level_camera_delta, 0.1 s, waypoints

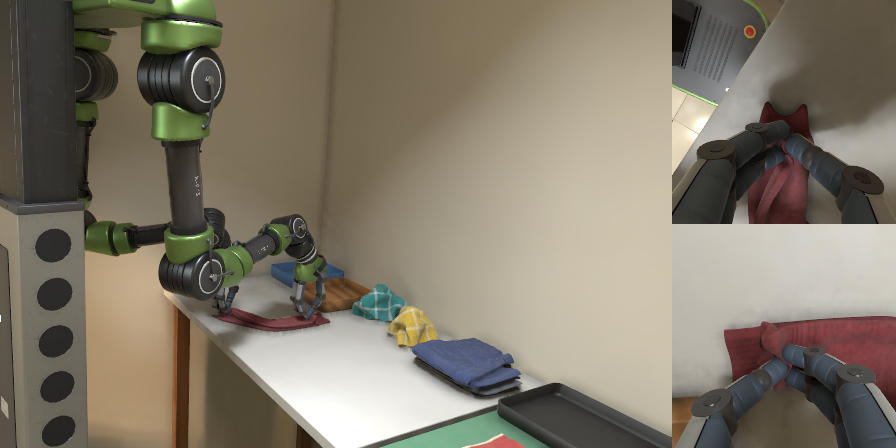R -38 545 1506, 0 100 0, -84 0 -55, 0, tips 0 -6 146, 12 7 148, -12 7 148. L -258 546 1509, 0 100 0, 42 0 91, 0, tips 0 10 146, 12 -5 147, -12 -5 148. Base. Camera 1376, 1 20 98, 100 -6 0

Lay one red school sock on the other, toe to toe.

R500500502501500499500t500502497i500499497m500499498 L500500501500501500500t500501498i500495499m500498498 B500501500
